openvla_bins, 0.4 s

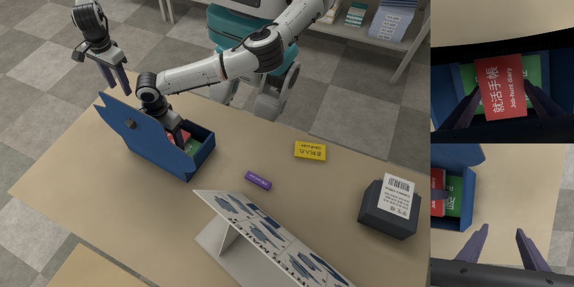R -321 -189 973, 6 56 83, -84 -42 34, 60. L -154 -2 954, 7 55 83, -85 -41 34, 89. Base. Camera 823, -6 -55 -83

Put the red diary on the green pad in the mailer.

128 128 128 128 128 128 120 128 133 136 127 128 128 208 128 128 128
